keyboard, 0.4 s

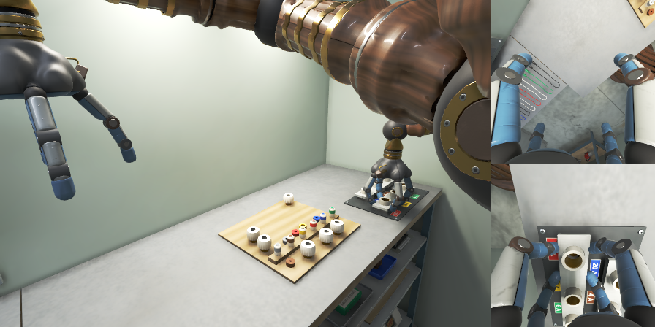R 528 470 913, 0 100 0, 6 0 100, 75, tips 0 -48 178, 48 3 178, 3 47 178, -47 -2 178. L -302 110 377, 0 100 0, 76 0 65, 195, tips 0 110 179, 110 0 179, 0 -110 179, -110 0 179. Base. Camera 501, -2 30 95, 100 5 0

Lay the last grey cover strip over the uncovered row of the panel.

R> z12 thumb -1 -14 2 index 18 4 3 middle 4 17 3 ring -17 -3 3
